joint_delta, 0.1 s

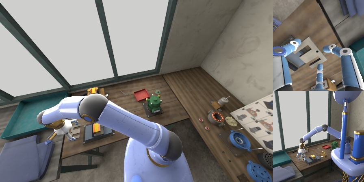R joints -64 54 14 71 -11 51 45, 232 579 73, -1 11 -99, 83 56 5, 78, tips 0 -61 146, 19 11 142, -47 34 146. Torso joints 538. Base. Camera 15 144 755, 61 -7 -79, -11 -99 0

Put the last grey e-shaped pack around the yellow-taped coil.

R525440505616500453484485t500523499i500500499m519470495
